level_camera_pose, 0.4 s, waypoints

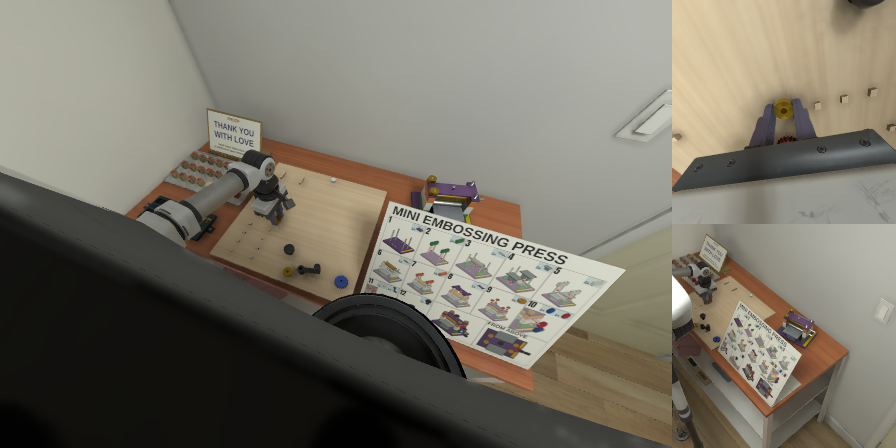R -193 613 436, 0 100 -1, -40 -1 -92, 25. Base. Head 22 56. Camera 639, 0 83 56, 100 0 0
R452653359500600499460499408025 B500500500 E500500

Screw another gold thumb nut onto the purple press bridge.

R479630362500600500500500400012
